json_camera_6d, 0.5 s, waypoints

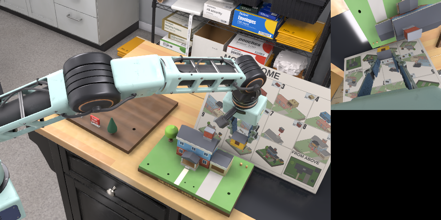R 223 65 1035, 15 51 85, -82 -41 39, 43. Base. Camera 865, 6 -75 -66
{"arm": {"position": [0.223, 0.065, 1.035], "rotation": [-0.547, 0.754, -0.363, -0.824, -0.409, 0.392], "gripper": 0.043}, "base": [0.000, 0.000, 0.000]}

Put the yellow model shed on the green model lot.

{"arm": {"position": [0.245, 0.122, 1.051], "rotation": [-0.488, 0.783, -0.385, -0.863, -0.367, 0.347], "gripper": 0.033}, "base": [0.000, 0.000, 0.000]}
